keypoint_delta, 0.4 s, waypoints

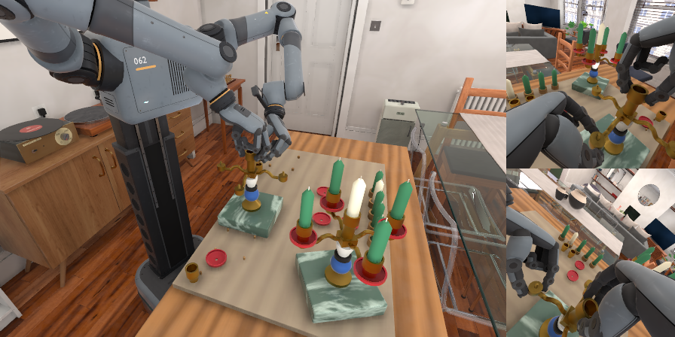R -10 337 619, -1 100 1, 96 1 -27, 25, tips 16 25 124, 25 67 124, 6 66 125, -13 40 66. L 27 399 705, -53 73 -43, -71 -11 70, 10, tips 16 -26 123, 25 -59 125, 6 -45 64, -14 -43 56. Base. Camera 567, -1 53 85, 100 1 0

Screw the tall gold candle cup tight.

R501500500534500508469499487t503527490i499488496m500488495r500500496 L501500501507501493493499506t505481495i498519492m500500500r500500500
